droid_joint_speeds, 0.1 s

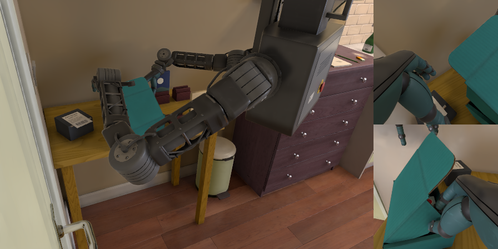R joints 57 17 -53 52 98 -71 -32, 605 -30 121, -42 33 -84, 53 84 6, 3, tips 14 37 124, 20 53 124, 4 56 126, -13 50 122. L joints 36 51 -37 106 52 -48 12, 618 218 210, 28 -15 -95, -84 44 -32, 96, tips 15 8 124, 21 -102 125, 4 -102 125, -13 -103 122. Torso joints 426. Base. Camera -207 881 752, 46 -71 -53, -81 -58 7

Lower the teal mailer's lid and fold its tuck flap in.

[-0.01, 0.00, 0.00, 0.01, 0.00, 0.00, 0.01, 1.00, 0.000, 0.000, 0.000, 0.000, 0.000, 0.000, 0.000, 0.000, 0.000, 0.000, 0.000, 0.000, -0.02, -0.01, 0.02, 0.05, -0.11, -0.04, 0.15, 0.00, 0.000, 0.000, 0.000, 0.000, 0.000, 0.000, 0.000, 0.000, 0.000, 0.000, 0.000, 0.000, 0.000, 0.000, 0.000, 0.00]
